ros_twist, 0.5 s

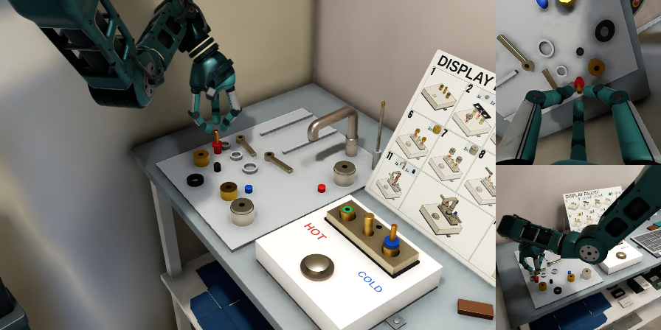R 464 194 78, 0 0 -100, -36 93 0, 19, tips 0 -18 153, 16 9 153, -15 9 152. Base. Camera -131 -602 693, 52 61 -59, 74 -67 -4

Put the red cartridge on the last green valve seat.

twist: {linear: {x: 0.001, y: 0.002, z: -0.027}, angular: {x: 0.00, y: 0.00, z: 0.00}}
gripper: {position: 0.019}
thumb: {thumb_x: 0.000, thumb_y: 0.000, thumb_z: 0.000}
index: {index_x: 0.000, index_y: 0.000, index_z: 0.000}
middle: {middle_x: 0.000, middle_y: 0.000, middle_z: 0.000}
cmd_vel: {linear: {x: 0.000, y: 0.000}, angular: {z: 0.000}}
